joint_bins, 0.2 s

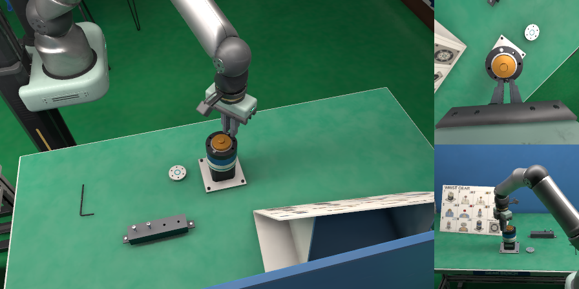R joints 29 40 -25 88 19 56 79, 443 -411 145, 0 0 -100, -66 75 0, 12. Torso joints 522. Camera 291 -962 827, 13 60 -79, 97 -23 -2

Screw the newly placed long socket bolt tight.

141 123 147 131 112 124 52 27 128
